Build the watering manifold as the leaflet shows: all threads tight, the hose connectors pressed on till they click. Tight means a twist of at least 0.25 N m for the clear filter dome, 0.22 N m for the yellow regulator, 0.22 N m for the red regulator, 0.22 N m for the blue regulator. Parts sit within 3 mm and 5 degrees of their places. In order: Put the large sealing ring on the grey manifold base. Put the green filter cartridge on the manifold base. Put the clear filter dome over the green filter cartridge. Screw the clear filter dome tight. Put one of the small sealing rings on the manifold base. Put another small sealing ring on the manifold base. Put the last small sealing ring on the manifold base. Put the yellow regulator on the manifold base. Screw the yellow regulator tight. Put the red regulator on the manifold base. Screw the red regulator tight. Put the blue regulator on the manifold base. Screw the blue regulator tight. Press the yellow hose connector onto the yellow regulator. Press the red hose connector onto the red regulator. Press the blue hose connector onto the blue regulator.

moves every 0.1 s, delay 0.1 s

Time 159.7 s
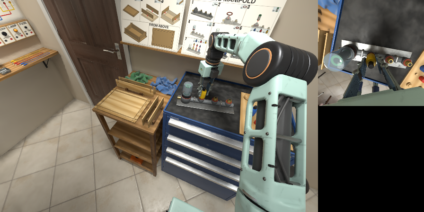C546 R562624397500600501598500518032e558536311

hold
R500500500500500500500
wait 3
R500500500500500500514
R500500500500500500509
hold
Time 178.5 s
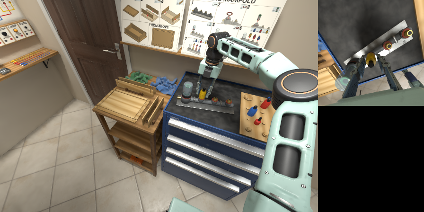C546 R562625397501600500593500463041e582554311

R500500500500487500500
hold
R500500500500500500483
hold
hold
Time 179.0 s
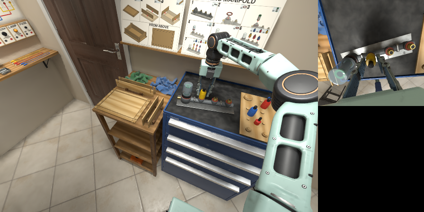C546 R562625397500600500597500475033e582554311

hold
hold
hold
R500500500500501500490
R500500500500519500500
R500500500500541500500e497496499
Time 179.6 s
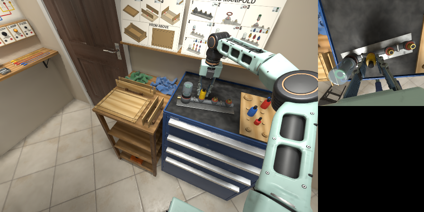C546 R562625397500600500590500456032e582554311

R500500500500553500500
R500500500500555500500
R500500500501555500500e496492499
R500500500501555500500
R500500500501555500500
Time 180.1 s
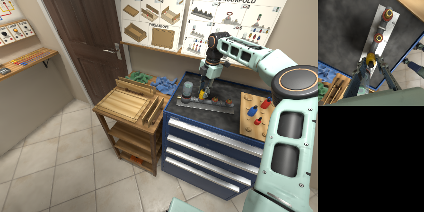C546 R562625397500600500518500402032e579550311

R500500500501556500500e496493498
R500500500501556499500
R500500499501555499500
R500500499501554499500e496492499
R500500499501555499500
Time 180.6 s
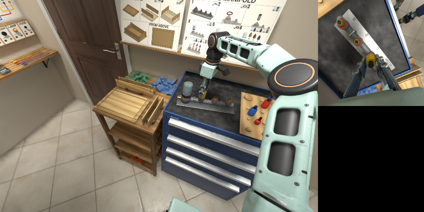C546 R562625397500600500424500435032e576546310

R500500499501555499500
R500500499500554499500
R500500499500555499500
R500500499500555499500e492494500
R500500499500554499500
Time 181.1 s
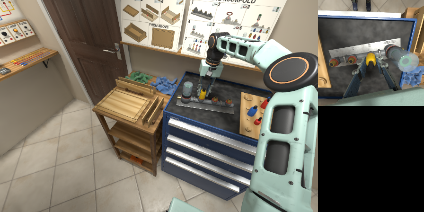C546 R562625397500600501406499534032e572542310

R500500499500555499500
R500500499500555499500
R501500499500555499500e491495501
R501500499499556499500
R501500499499555500500
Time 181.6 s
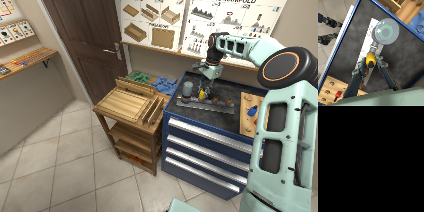C546 R562625397500600501482499598032e567539310

R501500499500555500500
R501500499499554499500e491497501
R501500499499555499500
R501500499500555499500
R501500499500556500500
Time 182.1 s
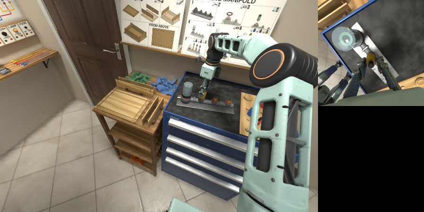C546 R562625397500600501576499565032e561537310

R501500499500554500500
R501500499499537500500
R501500499499514499500
hold
hold
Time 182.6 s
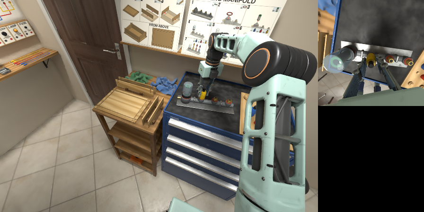C546 R562625397500600501599500517032e558536311

R501500499500500500514
R501500499500500500509
hold
R500500500
R500500500499498500500
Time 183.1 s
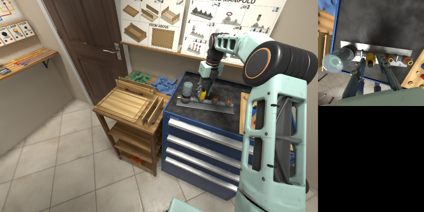C546 R562625397500600501599500516041e558536311

R500500500500481500500e506503500
R499500500500459500500
R500500500500447500500
R500500501500445500500
R500500500500445500500e513504500
